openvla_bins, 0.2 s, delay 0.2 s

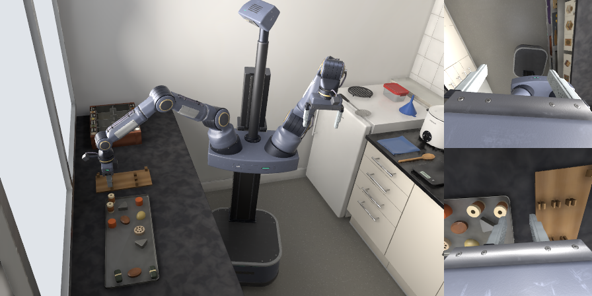R -521 154 1786, -5 83 56, -26 -55 79, 40. L 381 -93 1486, -5 83 56, -100 -5 -1, 110. Base. Camera 1248, 5 -83 -56

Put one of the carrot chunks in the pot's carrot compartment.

138 158 95 128 128 128 93 128 128 128 128 128 128 255 128 128 128
